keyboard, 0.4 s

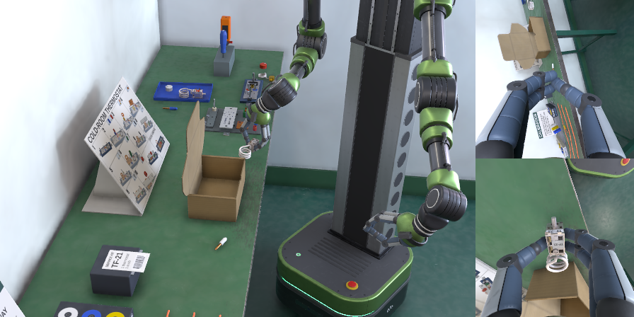R 59 1202 1953, -16 99 -7, 87 10 -49, 19, tips 0 -16 144, 12 20 147, -12 20 147. L 360 1090 1340, -72 43 55, 26 90 -36, 0, tips 0 3 144, 12 -5 146, -12 -5 146. Base. Camera 2068, 0 54 84, 100 0 0

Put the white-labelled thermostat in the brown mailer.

R> a15 r79 s36 q12 x15
